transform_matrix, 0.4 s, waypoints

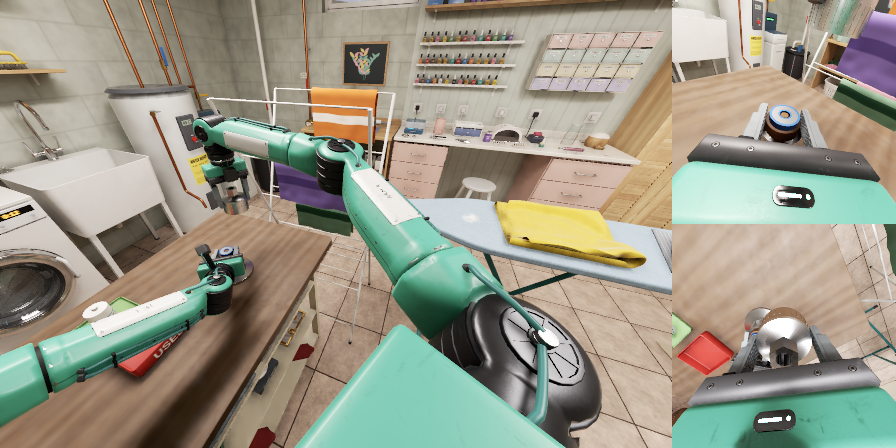R 788 -277 222, -1 1 -100, -4 -100 -1, 73. L 732 -192 91, 87 -45 -21, -46 -89 0, 47. Base. Camera 119 -64 577, 57 -58 -58, -71 -71 0
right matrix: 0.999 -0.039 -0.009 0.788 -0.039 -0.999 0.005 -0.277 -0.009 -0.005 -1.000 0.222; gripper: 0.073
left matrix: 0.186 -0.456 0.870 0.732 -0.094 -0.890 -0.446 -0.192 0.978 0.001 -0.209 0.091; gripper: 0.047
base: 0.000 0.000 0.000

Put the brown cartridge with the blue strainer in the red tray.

right gripper: 0.060
left matrix: 0.186 -0.456 0.870 0.732 -0.094 -0.890 -0.446 -0.192 0.978 0.001 -0.208 0.101; gripper: 0.043
